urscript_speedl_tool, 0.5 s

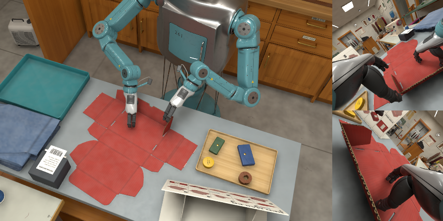R -113 1319 873, 0 100 -2, -6 -2 -100, 68, tips 15 5 124, 21 89 125, 4 89 125. L 60 1206 833, -24 97 -6, 49 17 85, 83, tips 15 2 125, 21 -96 125, 4 -96 125. Base. Camera 1337, 3 82 57, 100 -3 0

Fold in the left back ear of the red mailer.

speedl(in_tool([0.000, 0.000, 0.000, 0.00, 0.00, 0.00]), a=5) # right
rq_move(82) # right
set_thumb([0.000, 0.000, 0.000]) # right
set_index([0.000, 0.000, 0.000]) # right
set_middle([0.000, 0.000, 0.000]) # right
speedl(in_tool([-0.133, -0.127, 0.101, -0.72, -0.46, -0.04]), a=5) # left
rq_move(0) # left
set_thumb([0.002, 0.052, -0.022]) # left
set_index([0.000, -0.050, -0.023]) # left
set_middle([0.000, -0.053, -0.020]) # left
set_base([0.000, 0.000, 0.000])
